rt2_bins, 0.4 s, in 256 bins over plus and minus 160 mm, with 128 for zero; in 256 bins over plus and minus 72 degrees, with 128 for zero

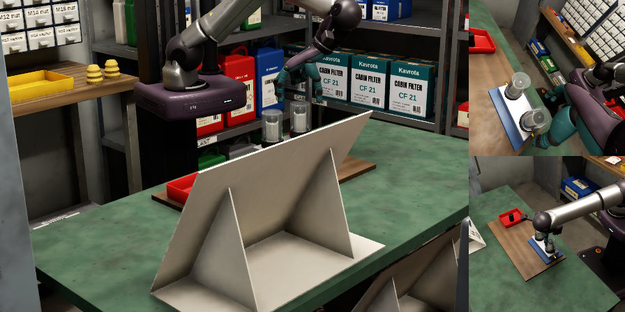R 540 73 162, 1 0 -100, -75 -66 -1, 83, tips 13 -3 124, 24 95 126, 6 96 125, -10 40 59, -22 39 55. Base. Camera 1927 -962 629, -81 49 -34, 53 85 -3

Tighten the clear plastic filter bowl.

0 94 123 174 118 108 183 27 129 129 128 128 128 128 129 127 128 128 128 129 129 128 129 128 128 128
